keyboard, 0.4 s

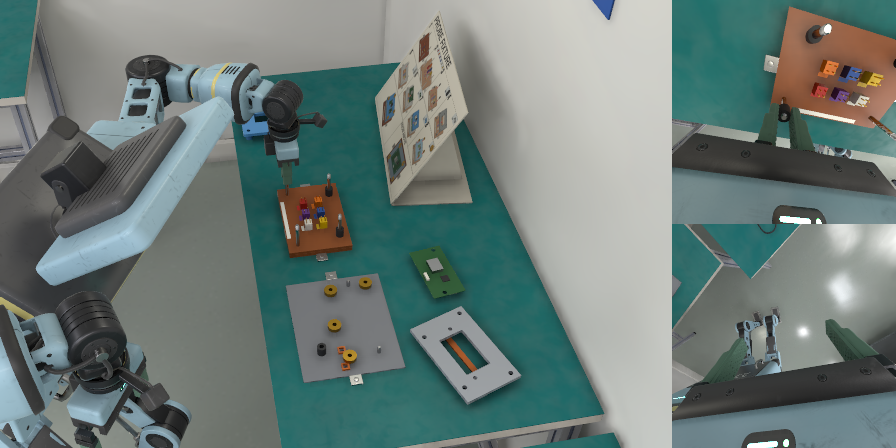R -287 990 620, 0 100 0, -29 0 -96, 110. L -108 1263 1450, 0 100 0, 18 0 -98, 16. Base. Camera 1337, 0 70 72, 100 0 0

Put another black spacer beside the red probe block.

L> f34 x16
